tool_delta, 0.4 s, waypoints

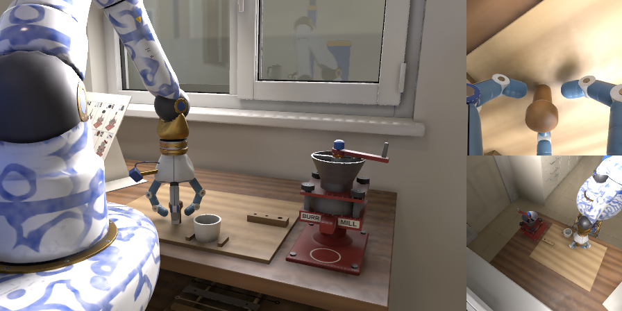R -126 333 807, 0 100 0, -12 0 99, 44, tips 0 -30 133, 26 15 133, -26 15 133. Camera 352, 0 23 97, 100 0 0

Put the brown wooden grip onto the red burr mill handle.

R500500500500501501484t500509500i490494500m510494500
